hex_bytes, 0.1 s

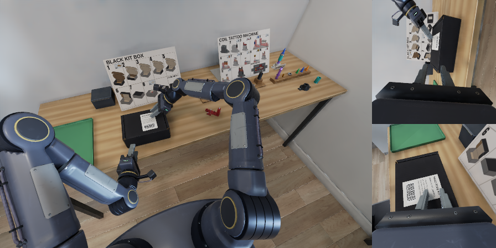R -177 642 585, -70 71 -8, -12 -1 99, 28. L -221 612 342, -11 26 96, 7 97 -25, 33. Base. Camera 746, 0 78 62, 100 0 0

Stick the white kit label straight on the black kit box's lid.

7E380181D800800800BED800800800800800800B31800800800
